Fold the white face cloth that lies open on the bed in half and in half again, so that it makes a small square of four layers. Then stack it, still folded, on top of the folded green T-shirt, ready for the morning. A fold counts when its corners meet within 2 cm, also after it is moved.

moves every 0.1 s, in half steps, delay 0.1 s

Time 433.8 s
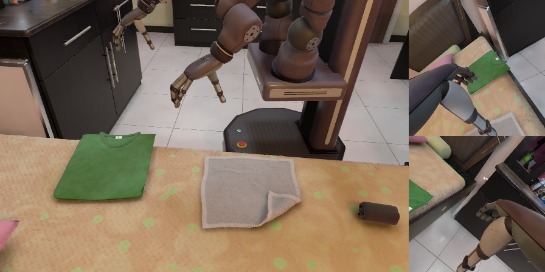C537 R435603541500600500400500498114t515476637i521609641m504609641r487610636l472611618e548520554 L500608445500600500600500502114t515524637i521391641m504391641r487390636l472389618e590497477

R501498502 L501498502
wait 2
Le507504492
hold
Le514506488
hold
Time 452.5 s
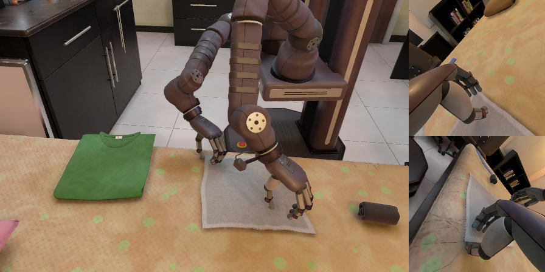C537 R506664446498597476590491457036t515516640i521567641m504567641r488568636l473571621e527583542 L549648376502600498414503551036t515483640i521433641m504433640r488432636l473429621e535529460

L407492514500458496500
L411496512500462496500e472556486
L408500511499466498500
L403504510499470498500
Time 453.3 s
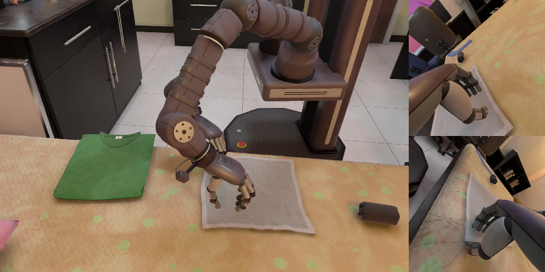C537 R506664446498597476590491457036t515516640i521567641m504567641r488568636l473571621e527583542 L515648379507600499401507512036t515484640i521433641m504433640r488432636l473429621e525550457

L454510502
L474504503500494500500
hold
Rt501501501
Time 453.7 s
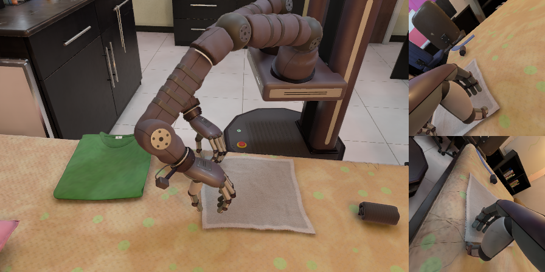C537 R506664446498597476590491457036t515516639i521567641m504567641r488568636l473571621e527583542 L505651380507600500400507505036t515484640i521433641m504433640r488432636l473429621e522561455

L501496502
hold
hold
hold
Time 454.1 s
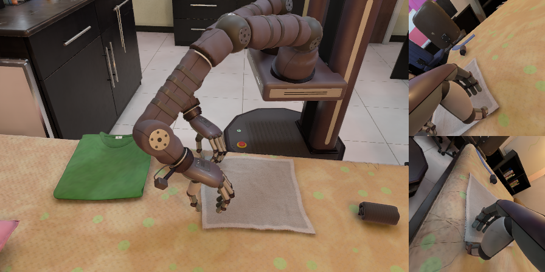C537 R506664446498597476590491457036t515517640i521567641m504567641r488568636l473571621e527583542 L505651380507600500400507505036t515484640i521433641m504433640r488432636l473429621e522562455

L501508502
L501520502
L501540502
L501552502
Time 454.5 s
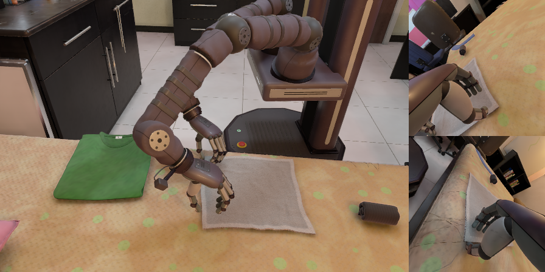C537 R506664446498597476590491457036t515517640i521567641m504567641r488568636l473571621e527583542 L505652380507600500400507505036t515484640i521433641m504433640r488432636l473429621e522563455

L501554502
L501546502
L501534502
R504502503 L501526502
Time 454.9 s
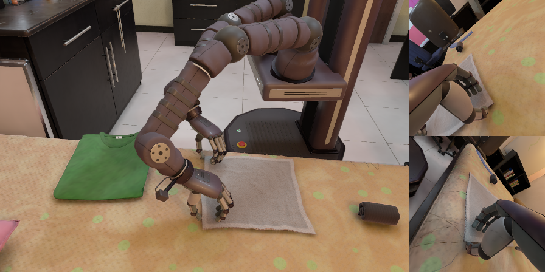C537 R506664446498597476590491457036t515517640i521567641m504567641r488568636l473571621e527583542 L505661380507600500400507505036t515484640i521433641m504433640r488432636l473429621e521569454

hold
Rt500500499 L503506501
hold
hold
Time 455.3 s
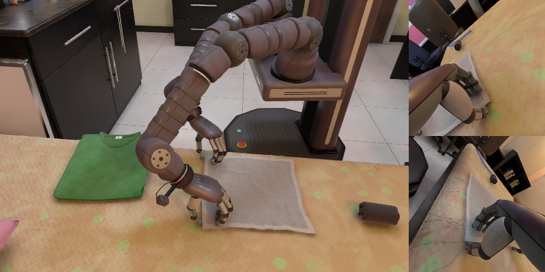C537 R506664446498597476590491457036t515516640i521567641m504567641r488568636l473571621e527583542 L505664380507600500400507505036t515484640i521433641m504433640r488432636l473429621e521572453

R501500502t500500501
hold
hold
hold
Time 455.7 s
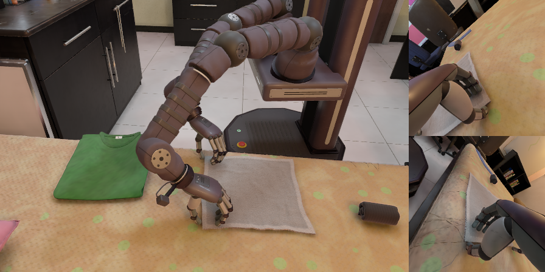C537 R506664446498597476590491457036t515517639i521567641m504567641r488568636l473571621e527583542 L505664380507600500400507505036t515484640i521433641m504433640r488432636l473429621e521572453

R505502502t500505500i500495500m500495500r500495500l500495500 L504500503t500494500i500505500m500505500r500505500l500505500
R509502500 L508500502
R511502499i500495500m500495500r500495500l500494500 L510500501i500506500m500505500r500505500l500505500
R512500498t501505500i500495500m500495500r500495500l500494500 L512500500t500495500i500506500m500505500r500505500l500505500
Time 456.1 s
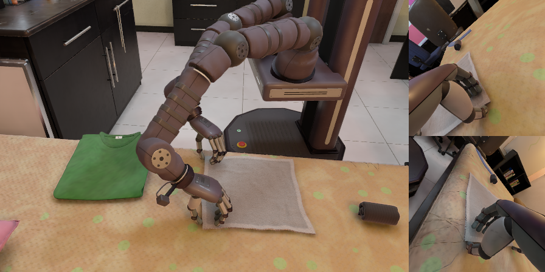C537 R506664446498597477590492457030t514519640i521564641m504564641r488564636l473568621e527583542 L505664380507600500400507505030t515481640i521436641m504436640r488435636l473433621e521571454

R512500498i500495500m500495500r500495500l500494500 L512500500t500495500i500506500m500505500r500505500l500505500
R512500498t501505500i500495500m500495500r500495500l500494500 L513500502i500506500m500505500r500505500l500505500
R511500499t501505500i500495500m500495500r500495500l500494500 L511500503t501495500i500506500m500505500r500505500l500505500
R511500499t501505500i500495500m500495500r500495500l500494500 L511500503t500494499i500506499m500505500r500505500l500505500
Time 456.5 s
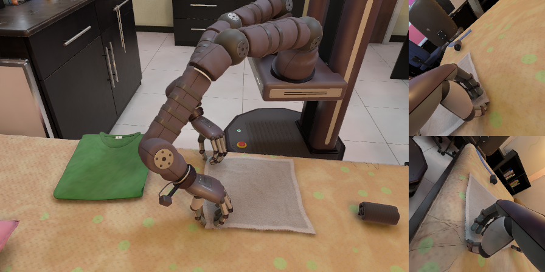C537 R508664445498597476590491457020t514523640i521558641m504558641r488559636l473560621e527583542 L506664380507600500400507505020t515477640i521443641m504442640r488441636l473439621e521570453

R511500499t500505500i500495500m500495500r500495500l500494500 L510500501i500506499m500505500r500505500l500505500
R511500499t500505500i500495500m500495500r500495500l500494500 L510500501t500494499i500506499m500505500r500505500l500505500
Rt500506500i500495500m500495500r500495500l500494500 Lt500496500i500505500m500505500r500505500l500505500
Rt500506500i500495500m500495500r500495500l500494499 L505500502i500505500m500505500r500505500l500505500
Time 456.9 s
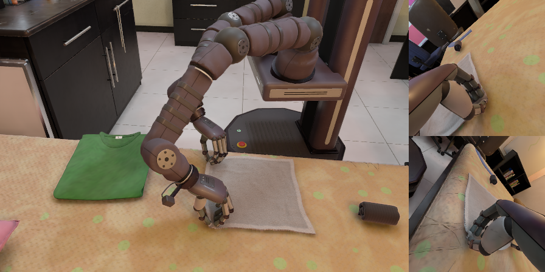C537 R509664445498597476590491457008t515528640i521552641m504551641r487552636l473553621e527582542 L508664380507600500400507505008t515472639i521449640m504449640r488448636l472445621e521569453

Rt501506500i500495500m500494500r500495500l500494499 Lt500496500i500505500m500505500r500505500l500505500
Rt501508499i500494499m500494499r500495500 Lt501494500i500506500m500505500r500505500l500505500
Rt501504499i500498499m500497499r500495500l500498500 Li500506500m500505500r500505500l500505500
Rt501510497i499494498m500497498 L502500504t501495499i499503499m500501500
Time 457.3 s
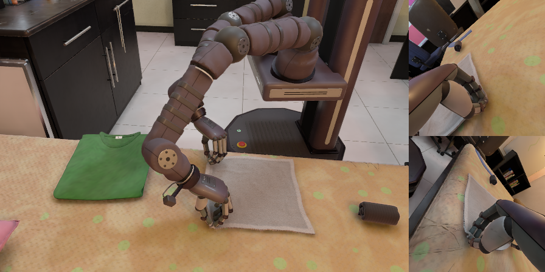C537 R510664444498597476590491457002t514531641i521549642m504546642r487546636l473545620e527582542 L508664380507600500400507505002t514471640i521453641m504454641r487454636l472451621e521569453

R504496503501498502500t502515496i499492497m500496498 L504496503t501488497i499506497m500503498
R508486502501496502500t502518495i499490496m500495498 L506488503t502483495i498509496m501505498
R514470501501492502500 L514472501t502482495
R521454500500488500500t502517495 L521454500
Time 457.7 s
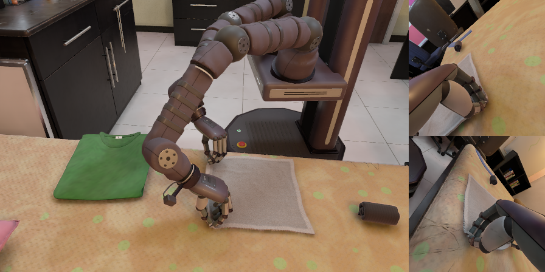C537 R510664445498597477590491458000t514533640i521549642m504545641r487543636l473545620e527581542 L509664380507600500400507505000t514470640i521455641m504455641r488457636l472455621e521568454

R523442501500486500500 L524442498m500505497
R525442500501486502500i498489495 L525442500i499510495
R522454502501488502500 L519452501t502484495
R514466501501492502500 L514466501
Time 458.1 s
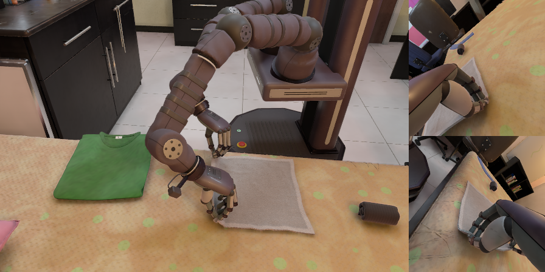C537 R513656444500597477593492464000t515533640i522549642m503545641r487543636l473545620e527577542 L512656379507600500400507505000t514468640i521454642m504455641r488457636l472455621e522559455

R508482502500494500500 L509480500
hold
hold
hold
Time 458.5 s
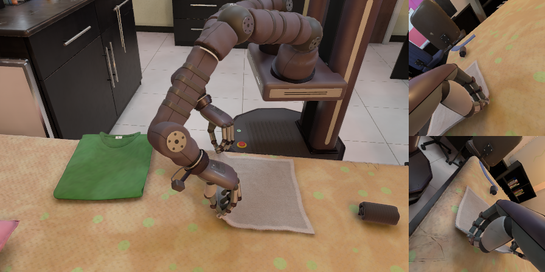C537 R515652444500597477595492468000t515533640i521549642m503545641r487543636l473545620e527574541 L514652379507600500400507505000t515467640i522455642m504456641r488457636l472455621e523556455

hold
hold
hold
R510492501500498500500 L508490502
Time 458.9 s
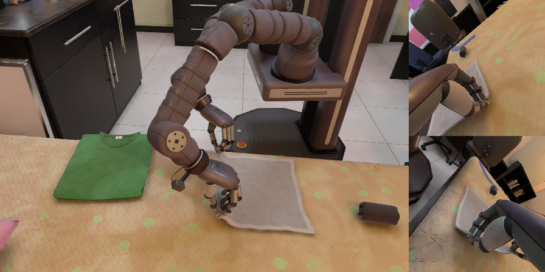C537 R515652444500597477595492468000t515533640i521549642m503545641r487543636l473545620e527574541 L514652379507600500400507505000t515467640i522455642m504456641r488457636l472455621e523556455

R521482500499492503500 L517482502
R538466498500484504500 L536466499e517462498
R555454497498474505500 L551454497e524448498
R574442494499466507500 L570440494e534432500
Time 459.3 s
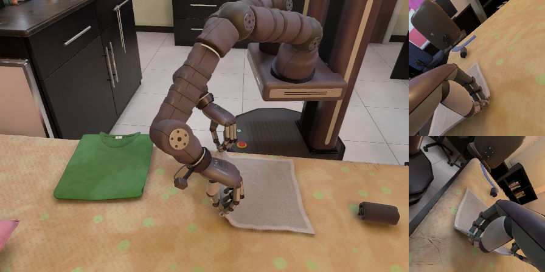C537 R518649444500597477596493472000t515533640i521549642m503545641r487543636l473545620e528572541 L516650379507600500400507505000t515467640i522455642m504456641r488457636l472455621e524553455

R587436493499460507500 L581434495
R596444493500458509500 L590444494
R603460492500458509500m501496498 L596460493
R611488490499462507500 L603488492
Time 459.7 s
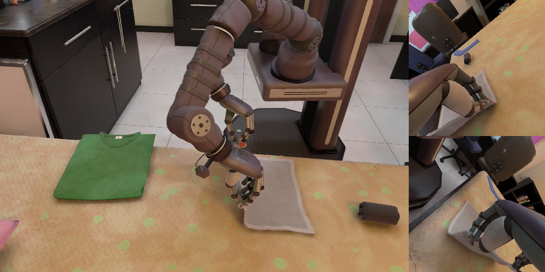C537 R531640443501597477600497493000t515534640i521549642m503544641r487543636l473545620e532566539 L529640378507600500400507505000t515467640i522455642m504456641r488457636l472455621e530540456

R618510491499464507500 L609512491
R619534492498468505500 L611536490
R613550493498472505500 L606550490
R601556493500474504500 L595556491
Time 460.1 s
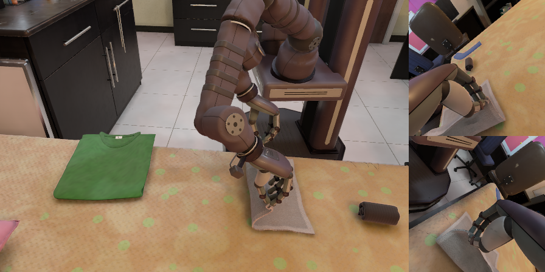C537 R550640441502597477599502515000t516534640i521550642m504544641r487543636l473545620e539564534 L546641376507600500400507505000t515467640i522455642m504456641r488457636l472455621e535535455

R588554495500476504500 L583554494
R572548495500482504500 L568548495
R558544498499490503500 L554544495
R543546499 L541544496e505528477
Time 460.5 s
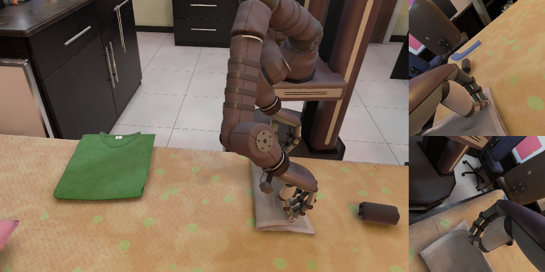C537 R566650439502597477596504528000t516534640i521550642m504544641r487543636l473545620e546568529 L561650375507600500400507505000t515467640i522455642m504456641r488457636l472455621e537539451

R535546501 L534546495
R528542501 L524540498
R522534502 L518532499
L509518500
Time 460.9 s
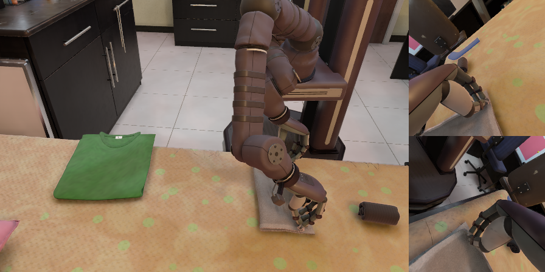C537 R572657439502597477595505530000t516534640i521550642m504544641r487543636l473545620e549572527 L567658374507600500400507505000t515467640i522455642m504456641r488457636l472455621e537543447

R505508502
hold
hold
L503498501
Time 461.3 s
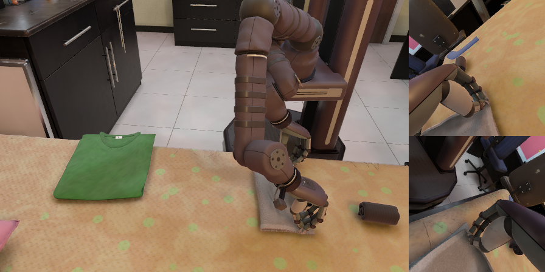C537 R573660439502597477595505530000t516534640i521550642m504544641r487543636l473545620e550573526 L568661374507600500400507505000t515467640i522455642m504456641r488457636l472455621e537545446

hold
hold
hold
R499498503
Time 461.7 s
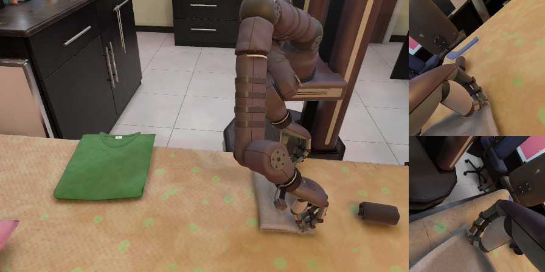C537 R573660439502597477595505530000t516534640i521550642m504544641r487543636l473545620e550573526 L568661374507600500400507505000t514463639i522457641m504458640r488457636l472455621e537545446

hold
hold
hold
hold
